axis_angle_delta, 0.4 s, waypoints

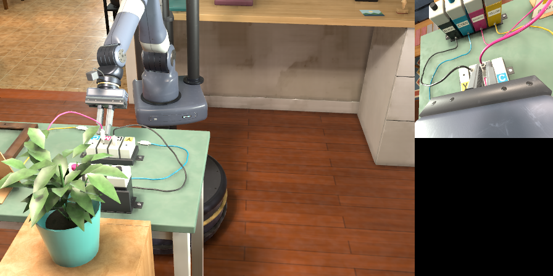R 603 -211 91, 67 -19 -72, -27 -96 0, 12. Base. Camera 1804 -137 802, -83 16 -53, 18 98 0

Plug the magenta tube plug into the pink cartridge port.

position: 0.0 0.0 0.0; rotation: 0.79 0.53 -0.30 0.1; gripper: 0.0
base: 0.0 0.0 0.0
